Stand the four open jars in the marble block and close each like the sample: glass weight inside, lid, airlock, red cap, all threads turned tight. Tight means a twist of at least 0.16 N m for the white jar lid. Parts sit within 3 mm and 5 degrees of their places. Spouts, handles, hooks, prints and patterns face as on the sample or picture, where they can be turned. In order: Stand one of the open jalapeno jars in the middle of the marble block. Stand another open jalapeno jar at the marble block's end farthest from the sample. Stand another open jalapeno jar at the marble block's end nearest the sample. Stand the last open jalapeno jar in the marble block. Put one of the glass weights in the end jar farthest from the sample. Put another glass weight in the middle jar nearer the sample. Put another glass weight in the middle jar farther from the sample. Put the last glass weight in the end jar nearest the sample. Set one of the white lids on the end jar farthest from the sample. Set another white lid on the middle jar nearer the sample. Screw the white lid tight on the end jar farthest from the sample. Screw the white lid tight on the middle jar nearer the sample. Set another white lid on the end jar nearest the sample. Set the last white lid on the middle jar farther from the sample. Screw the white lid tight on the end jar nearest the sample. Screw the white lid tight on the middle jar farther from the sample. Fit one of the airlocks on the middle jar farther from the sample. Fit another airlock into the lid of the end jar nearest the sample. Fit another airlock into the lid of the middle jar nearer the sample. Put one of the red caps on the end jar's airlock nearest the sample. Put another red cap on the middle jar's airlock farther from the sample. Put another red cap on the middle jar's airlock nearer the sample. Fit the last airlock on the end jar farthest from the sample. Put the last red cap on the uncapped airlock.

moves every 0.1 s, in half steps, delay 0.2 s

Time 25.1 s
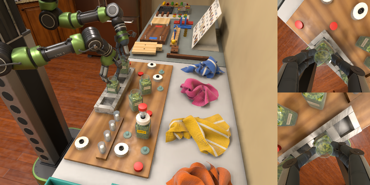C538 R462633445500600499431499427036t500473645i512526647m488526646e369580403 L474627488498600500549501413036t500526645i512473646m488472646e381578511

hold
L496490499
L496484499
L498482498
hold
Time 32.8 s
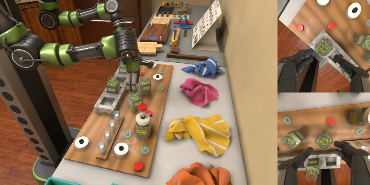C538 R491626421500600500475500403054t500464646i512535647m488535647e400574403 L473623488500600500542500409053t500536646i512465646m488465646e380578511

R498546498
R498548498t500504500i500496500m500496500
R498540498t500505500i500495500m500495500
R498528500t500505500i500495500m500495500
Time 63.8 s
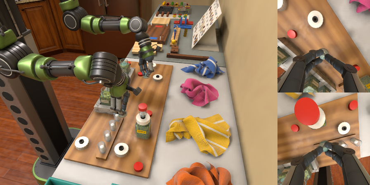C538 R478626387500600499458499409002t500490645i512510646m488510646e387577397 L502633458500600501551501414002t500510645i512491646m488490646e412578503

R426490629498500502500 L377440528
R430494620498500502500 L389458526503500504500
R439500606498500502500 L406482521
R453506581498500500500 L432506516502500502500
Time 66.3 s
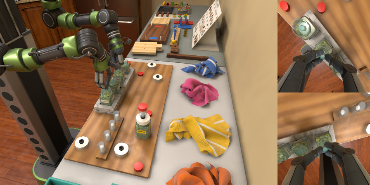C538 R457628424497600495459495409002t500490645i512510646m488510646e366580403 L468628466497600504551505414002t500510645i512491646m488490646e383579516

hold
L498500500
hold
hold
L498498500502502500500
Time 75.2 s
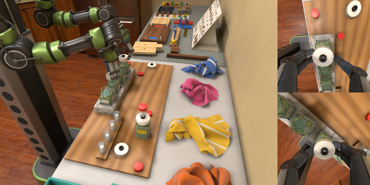C538 R462626445500600500550500414045t500469645i512531646m488532647e387577408 L474626488501600500591499458045t500531645i512468646m488468646e373577515

R498502500500482500500 L500510500500496502500
R498502500500486500500 L498512500
R498502500500488500500 L498512500500494500500
R498500500500490500500 L498514500
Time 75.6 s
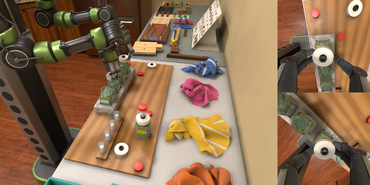C538 R462626445500600500557500418045t500469645i512531646m488532647e388577408 L474627488500600500591500459045t500531645i512468646m488468646e374577515

R498500500500490500500 L496514501500494500500
R498504500500490500500 L496510499
R498508500500492500500
R498512500500492500500
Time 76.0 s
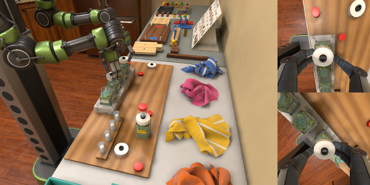C538 R462627445500600500562500421045t500469645i512531646m488532647e389577409 L474629488499600500592500461045t500531645i512468646m488468646e374577515

R498514500500492500500
R498514498500492500500
R498512498
R498508498500496500500
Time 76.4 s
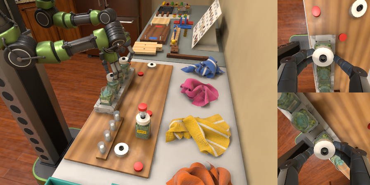C538 R462629445500600500566500425045t500469645i512531646m488532647e390577409 L474630488499600500593501462045t500531645i512469646m488468646e374577515

hold
hold
hold
R498500498500540500500 L498500498500538500500
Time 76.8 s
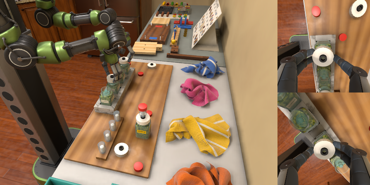C538 R462630445500600500568500426045t500469645i512531646m488532646e391577409 L474630488499600500593500462045t500531645i512469646m488468646e374577515

R498500498500580498500t500513497i500489498m500489498 L498502498500576500500t500487497i500512498m500512498
R498502498500612500500t500512497i500490498m500490498 L498502498500606500500t500488498i500511498m500511498
R500502498500622500500 L498500498498618498500m500510498
R498502498502626500500i500491498 L498500498498622498500i500510498
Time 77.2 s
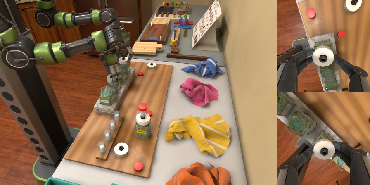C538 R462630445500600499548499412045t500469645i512531646m488532646e388577408 L474630488499600500582501442045t500531645i512469646m488469646e374577514

R498502498502628498500t500511498m500491499 L498502498498622498500i500509498m500509498
R498502498502628498500 L498502498498622500500t500488497
R498500498500628498500 L498500498498622500500
R498500498502628498500 L498500498498624502500
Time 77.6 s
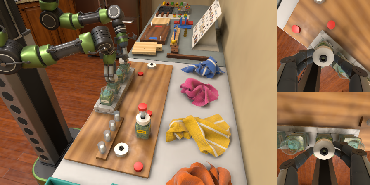C538 R462630445500600499480499402046t500468645i512531646m488532646e377579406 L474630488500600501528500404046t500532645i512469646m488469646e381579511

R498500498502620498500t500508499i500494499m500494499 L498500498498616502500t500491499i500507499m500507499
R498500500502586498500t500503500i500498500m500498500 L498498498498584502500t500497500i500502500m500502500
R498498500502540498500t500499500i500501500m500501500 L498498498500538500500t500501500i500499500m500499500
R496498501500474498500t500498500i500502500m500502500 L498498498500474500500t500502500i500498500m500498500
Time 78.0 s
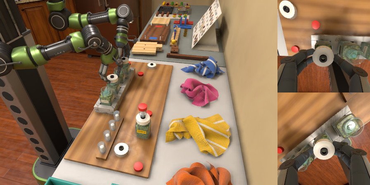C538 R462630445499600499422499437046t500468645i512530646m488532647e369580404 L474630488500600500462500407046t500532645i512469646m488468646e393580510

R496498501500418500500t500497500i500503500m500503500 L500498500500418500500t500503500i500497500m500497500
R496498501500380500500 L498498500500378500500t500503500
R498498502502362500500t500498500 L498498500500360500500
R500496502502354500500 L498498500500354500500
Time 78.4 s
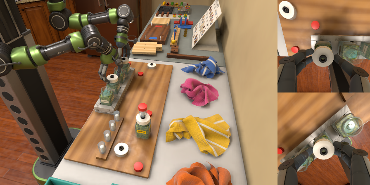C538 R462630445499600499432499427052t500464645i512533646m488534647e368580403 L474630488500600500477500403052t500534645i512466646m488465646e393580510

R500498502502352500500 L500498500500354500500t500501500
R500498502502356500500i500501500 L500498500500358498500t500501500i500499500
R498498502502362502500t500501500i500499500m500499500 L500498500500364498500t500499500i500501500m500501500
R498496502502394502500t500505500i500495500m500495500 L500496498499394496500t500495500i500505500m500505500
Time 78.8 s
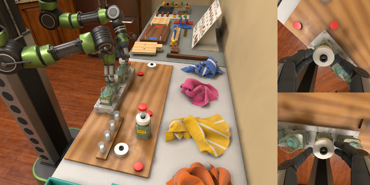C538 R462630445500600498506498400054t500463645i512534646m488535647e378579406 L474630488498600500555501416054t500536645i512465646m488465646e381578511

R496496503502436502500
R498498500500498502500t500505500i500495500m500495500 L500498498499498496500t500495500i500505500m500505500
R498500498500556500500t500501500i500499500m500499500 L498500498500556498500t500499500i500501500m500501500
R498502498500602500500t500505499i500496499m500496499 L496500499500600500500t500496499i500504499m500504499
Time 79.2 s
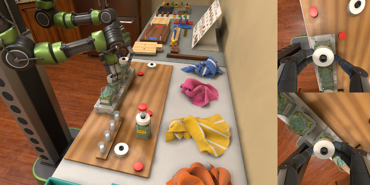C538 R462630445500600500557500418048t500467646i512532647m488532647e388577409 L474630488499600499590500456048t500533645i512468647m488467647e374577514

R500502498500628498500t500509498i500493499m500492498 L497500496500628500500t500491498i500507499m500507499
R500502498500640500500t500511497i500492498m500491498 L497500496498640498500t500488497i500508498m500508498
R500500498500646498500t500512497i500491498m500491498 L500500498498646498500m500508499
R500500498502648498500 L500500498498648498500i500508499m500509499
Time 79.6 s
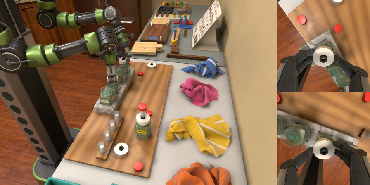C538 R462630445500600499498499400046t500467645i512531646m488531646e379579406 L474630488499600501548501412046t500532645i512469646m488468646e380578511

R498500498501646496500t500511498i500492499 L498500500498646500500
R498500498501630496500t500507499i500495499m500494499 L498498498498632500500t500493499i500505499m500506499
R500498500501588496500t500502500i500499500m500499500 L498498498498588500500t500498500i500501500m500501500
R500498500502532498500t500499500i500501500m500501500 L500498498498532502500t500501500i500499500m500499500
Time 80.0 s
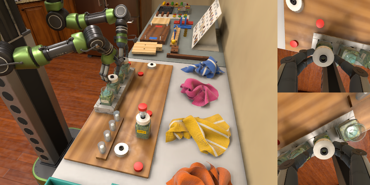C538 R462631445499600499426499432046t500468645i512531646m488531646e369580403 L474631488500600500469500405046t500532645i512469646m488469646e393580510

R498498500500464498500t500498500i500502500m500503500 L500498500500462502500t500502500i500498500m500498500
R496498499498410500500t500497500i500503500m500503500 L500498500500408502500t500503500i500497500m500497500
R498498500500374500500 L498498500500374500500
R498498502502358500500 L498498500500360500500
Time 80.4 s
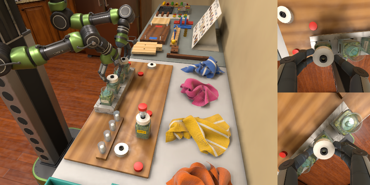C538 R462631445500600500423499437050t500465645i512533646m488533647e368580403 L474630488499600500464500407050t500534645i512467646m488467647e395580510

R498498502502352500500 L498498500500354498500t500501500
R498496502502352500500 L498498500502354498500t500501500i500499500m500499500
R498496502502358500500i500501500 L500498500502358498500
R500496502502366502500t500502500i500498500m500498500 L500498500501368496500t500498500i500502500m500502500
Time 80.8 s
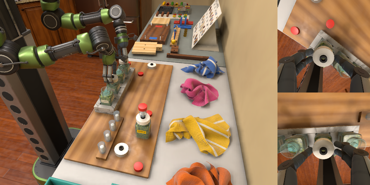C538 R462631445500600498500498400054t500464645i512535646m488535647e378579406 L474631488498600500549501413054t500536645i512465646m488465646e380578511

R498498502502402502500t500505500i500495500m500495500 L502496498499402496500t500495500i500505500m500505500
R498498502500446502500 L500498498499448496500
R498500500500512500500t500505500i500495500m500495500 L500498498500510498500t500495500i500505500m500505500
R498500498500566500500t500501500i500499500m500498500 L496500499500566500500t500499500i500501500m500501500
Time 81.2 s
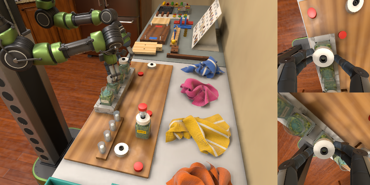C538 R462630445500600500557500418049t500467645i512532646m488532647e388577409 L474630488499600500590501456049t500533645i512468646m488467647e374577514

R498502498500608500500t500505499i500495499m500495499 L495500497500608500500t500495499i500504499m500504499
R500502498500632500500t500510498i500492498m500492498 L497500496498632498500t500491498i500507499m500508499
R500502498500644500500m500491498 L497500496498642498500t500488497i500508498m500508498
R498500498502648498500t500511498i500492499 L498500498496648499500i500508499m500509499
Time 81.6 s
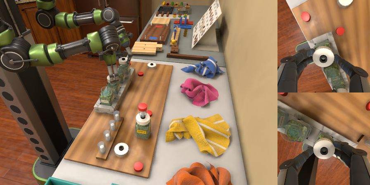C538 R462631445500600499524499403047t500467645i512532646m488532647e384578407 L474631488499600501568502427047t500533645i512469646m488468647e376578513

R497500496501648496500 L498500498498648500500
R497500496501646496500 L498500498498646500500t500489498
R500500498501624496500 L498498498498622500500
R500500500501580496500 L498498498498580502500
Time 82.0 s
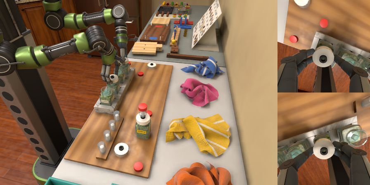C538 R462631445499600499437498422046t500467645i512531646m488531646e370580404 L474631488500600501483501401046t500532645i512469646m488468647e390579510

hold
R498498500500514498500
hold
hold
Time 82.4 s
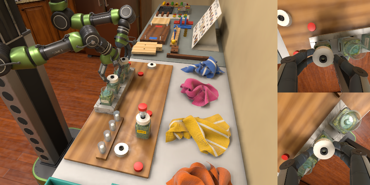C538 R462631445500600500414500448046t500468645i512531646m488531646e367580403 L474631488500600500450500413046t500532645i512469647m488468647e396580510

hold
Rt500509498i500494499m500493499 Lt500491499i500507499m500507499
R498498498500492500500t500503500i500497500m500497500 L498498500498492500500t500497500i500503500m500503500
R498498498500458500500t500499500i500501500m500501500 L498498500500460498500t500501500i500499500m500499500
R498498498500420500500t500498500i500502500m500502500 L498498500500424500500t500502500i500498500m500498500
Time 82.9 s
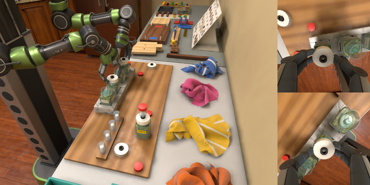C538 R462631445500600500414500449046t500468645i512531646m488531646e367580403 L474631488499600500450500413046t500532645i512469647m488468647e396580510

R498500500500390500500t500497500i500503500m500503500 L498498500500396500500t500503500i500496500m500497500
R498500502502378500500i500503500m500503500 L500498500500384500500m500497500
R498498502502372500500 L500498500500380498500
R498498502502372500500i500502500 L500498498500380498500
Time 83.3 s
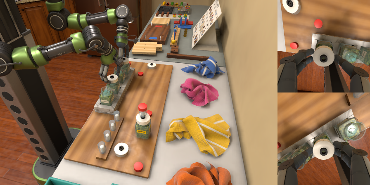C538 R462631445499600499443499418052t500464645i512533647m488534647e369580404 L474631488499600500489500401052t500535645i512466647m488466647e391580510

R498496502502372500500 L498498498500380498500
R498498502502372500500t500499500 L498498500500380498500i500499500
R498498500500372502500 L498498500500378498500t500501500
R498498500500378502500t500504500i500496500m500496500 L500498500500384498500t500496500i500504500m500505500
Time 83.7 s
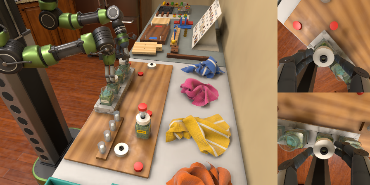C538 R462631445500600499511499401054t500464645i512535647m488535647e379579406 L474631488499600500554501416054t500536645i512465647m488464647e380578511

R498496500500412502500t500505500i500495500m500495500 L500498498499418496500t500495500i500505500
R498498500500460502500t500505500i500495500m500495500 L500498498500462498500t500495500i500505500m500505500
R498500500500522500500t500501500i500495500m500501500 L498500498500522498500t500501500i500505500m500501500
R498500500500572500500t500503500i500498500m500498500 L496500499500570500500t500498499i500502499m500503499
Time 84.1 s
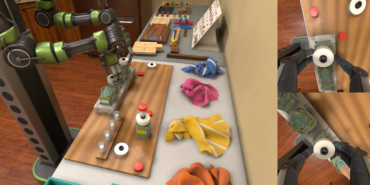C538 R462631445500600500567500425049t500467645i512533647m488533647e390577409 L474631488499600500591501459049t500533646i512468647m488467647e374577514

R498500498500604500500t500507499i500495499m500494499 L498500498500604500500t500493499i500505499m500506499
R498500498500618500500t500511497i500493498m500490498 L497500496498618498500t500488497i500507498m500508498
R498500498502622500500t500511497i500492498 L499500496498622498500t500487498m500508499
R498500498502624498500t500512497i500491498m500490498 L498500498498622498500i500508499m500509499
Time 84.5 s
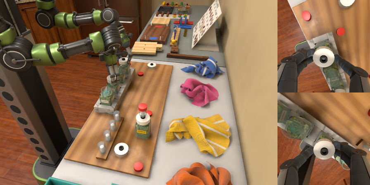C538 R462631445500600499527499404046t500468645i512531647m488532647e383578407 L474631488499600501565501424047t500533645i512469646m488468647e377578512

R498500498502624498500t500511498 L498500498498622500500t500489498
R498500498500624498500 L498500500498622500500m500509498
R498500498500624498500 L498500500498622500500
R498500500502618498500t500508498i500494499m500493499 L498498500498616500500t500491498i500506499m500507499
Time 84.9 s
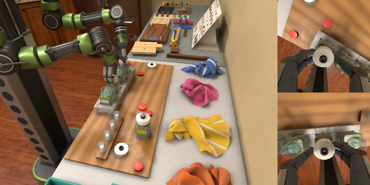C538 R462631445499600499468499405046t500468645i512531646m488532646e375579405 L474631488500600500511500401046t500532645i512469646m488468647e384579511

R498498500501584496500t500503500i500498500m500498500 L496498499500582500500t500497500i500502500m500502500
R498498500501540496500t500499500i500501500m500501500 L496498499500538500500t500501500i500499500m500499500
R498498500500478498500t500498500i500502500m500502500 L498498498500478500500t500502500i500498500m500498500
R496498501500428500500t500497500i500503500m500503500 L498498500500430502500t500503500i500497500m500497500
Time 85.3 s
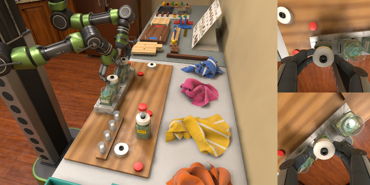C538 R462631445499600500421499439047t500467645i512531646m488532647e368580403 L474631488500600500454500411047t500533645i512469647m488467647e395580510

R498498500500396500500i500503500 L498498500500396500500t500503500i500497500m500497500
R498498502500382500500 L498498500500382500500
R500498502502378500500t500499500 L500498500500380500500t500501500i500498500
R498498502502376500500 L500498500500380498500
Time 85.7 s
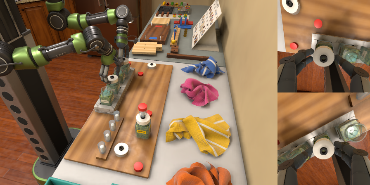C538 R462631445499600499447499415053t500464645i512534646m488535647e370580404 L474631488499600500489500401054t500536645i512466647m488465647e391580510

R498498502502378500500i500501500 L500498500500380498500
R498498502502378500500 L498498500500378498500
R498496500500378500500 L498498500500378498500
R498496500500384502500t500504500i500496500m500496500 L500498500500386498500t500496500i500504500m500504500
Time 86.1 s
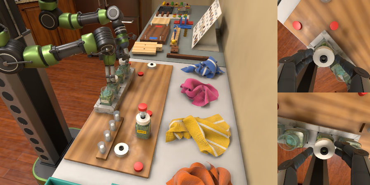C538 R462631445500600499514499401055t500464645i512535646m488535647e379579406 L474631488499600500554501416055t500537645i512465647m488464647e380578511

R498496500500416502500t500505500i500495500m500495500 L502496498499418496500t500495500i500505500m500505500
R498498500500462502500i500495500m500495500 L500498498499462496500t500495500i500505500m500505500
R498500500500524500500t500505500i500495500m500501500 L498500498500522498500t500495500i500505500m500501500
R498502500500574500500t500503500i500498500m500498500 L496500499500574500500t500498500i500502500m500503500
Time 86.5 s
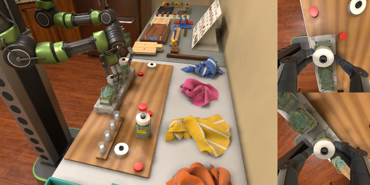C538 R462631445500600500567500426049t500467645i512532647m488533647e390577409 L474631488500600500592500461049t500533646i512468647m488466647e374577515

R498502498500612500500t500507499i500495499m500494499 L495500497500610500500t500494499i500505499m500506499
R500502498500630500500t500510497i500492498m500489498 L497500496500628500500t500489497i500507498m500509498
R498500498502638500500m500490498 L497502496498636498500t500488497i500508498
R498500498502640498500t500511497i500491498m500490498 L500500498498640498500t500488497i500509498m500509498
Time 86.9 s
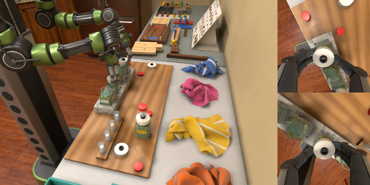C538 R462631445500600499533499406047t500468645i512532647m488532647e386578408 L474631488499600501570501428047t500533646i512469647m488468647e375577513

R498500498502640498500t500511498 L498500498498640500500
R498500498502638498500 L498500500498638500500
R498498498502618498500 L498500500498618500500
R498498500501592496500 L498498500498590502500
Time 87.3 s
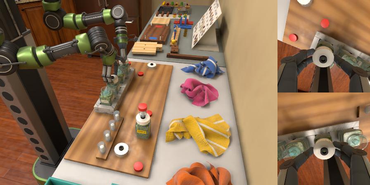C538 R462631445499600499457499410046t500468645i512531646m488532646e374579405 L474631488500600501499501400046t500532645i512469646m488468646e386579510

R498498500499558496500 L496498499498556502500
hold
L496498501500512500500
hold
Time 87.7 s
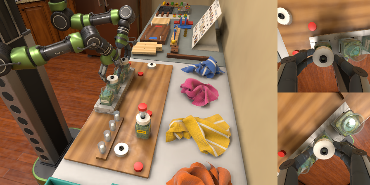C538 R462631445500600500420500441046t500468645i512531646m488532646e368580403 L474631488500600500453500412046t500532645i512469646m488468646e395580510

L498498500
hold
Rt500507499i500496499m500494499 Lt500493499i500505499m500505499
R498498498t500501500i500499500m500499500 Lt500499500i500501500m500501500
R498498498500502500500t500499500i500501500m500501500 L498498500500500500500t500501500i500499500m500499500
Rt500498500i500502500m500502500 Lt500502500i500498500m500498500
R498492498t500497500i500504500m500504500 L498492500500496500500t500503500i500496500m500496500
R498474498t500497500 L498476500500488500500t500503500
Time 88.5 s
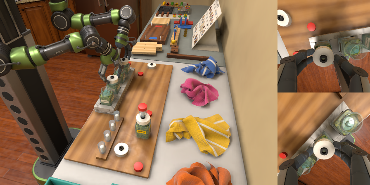C538 R462631445500600499418500442049t500466645i512532646m488533647e368580403 L474631488500600500451500413049t500534645i512468646m488467646e396580510

R499450494 L500458500500478500500
R500428482500496500500i500502500 L502444502500468500500t500502500i500498500
R505420462500490500500t500497500i500503500m500502500 L505442503500462500500t500503500i500497500m500498500
R510436435500482500500m500502500 L505450505500466500500
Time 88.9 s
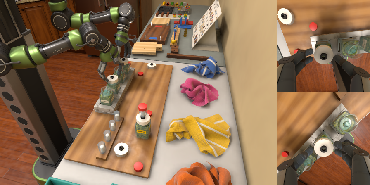C538 R463625444500600499418500443055t500463645i512535646m488536647e368580403 L474626488500600500460500408056t500537645i512464646m488464646e395580510

R514464407500476500500m500502500 L512462508500468500500
R518498386500470500500 L525472515500468500500
R522522373500466500500 L537482523500464500500
R523538367500464500500 L549502529500458500500
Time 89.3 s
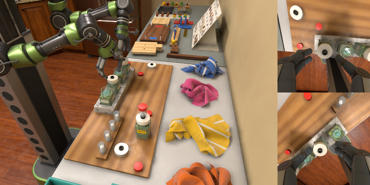C538 R464617433500600500424500435060t500461645i512537646m488538646e368580403 L475620489499600500476500403060t500539645i512462646m488462646e395580510

R522544365500462500500 L553522532500454500500
R522544365500462500500 L556536536500452500500
R523544367500464500500 L556542536502452498500
R523544367498464500500 L556544536502452498500
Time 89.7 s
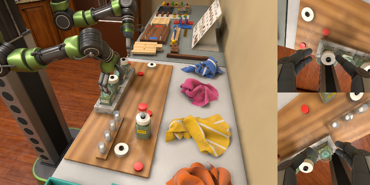C538 R468623412500600500439500421060t500461645i512538646m488538646e371580403 L483620494499600500500500400060t500539645i512462646m488462646e398580510

R523544367498464500500 L558546535502452498500
R522544365498462498500 L558546537500452498500
R522544365500464498500 L558546535500452500500
R521544369500464500500 L556546538502450500500
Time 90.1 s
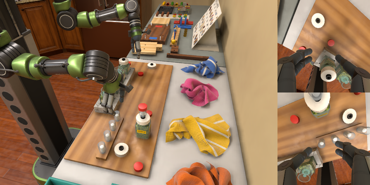C538 R472631390500600500456500410060t500461645i512538646m488538646e380579400 L493628500499600500527500404060t500539645i512462646m488462646e402579510

R519544378498468500500 L556546536502450500500
R516542395498472500500 L556546536502452498500
R512538418498478500500 L556546536502452498500
R508532445500484500500 L554544536500454498500
